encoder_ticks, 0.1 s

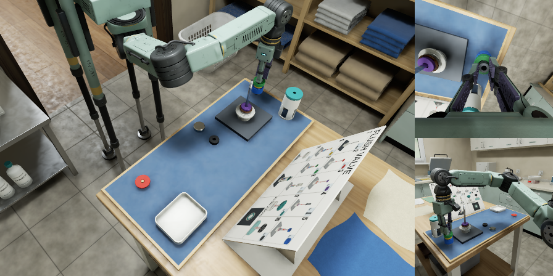R joints 14 111 -79 101 -68 96 -114, 594 307 113, 0 0 -100, -40 92 0, 20. Torso joints 618. Base. Camera 1074 -384 804, -44 41 -80, 64 77 5
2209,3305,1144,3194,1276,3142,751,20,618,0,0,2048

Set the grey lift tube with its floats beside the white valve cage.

2212,3296,1135,3205,1266,3130,756,0,618,0,0,2048
